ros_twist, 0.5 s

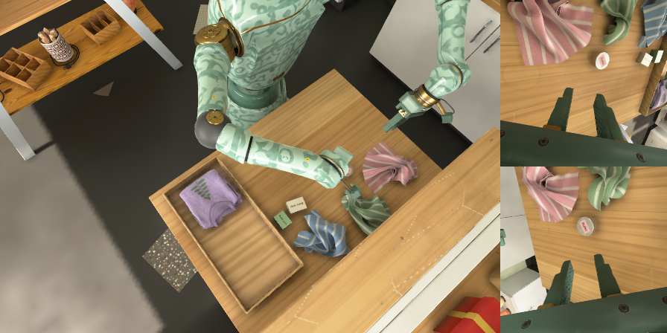R 604 -149 172, -5 51 -86, 21 -83 -51, 30. L 609 79 167, -5 -51 -86, -16 -85 51, 30. Base. Camera 690 -543 1011, -28 20 -94, 61 79 -1

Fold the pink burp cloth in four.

right_twist: {linear: {x: 0.008, y: 0.003, z: -0.008}, angular: {x: -0.12, y: -0.30, z: 0.59}}
right_gripper: {position: 0.030}
left_twist: {linear: {x: -0.001, y: 0.016, z: -0.013}, angular: {x: 0.13, y: -0.15, z: -0.30}}
left_gripper: {position: 0.030}
cmd_vel: {linear: {x: 0.000, y: 0.000}, angular: {z: 0.000}}
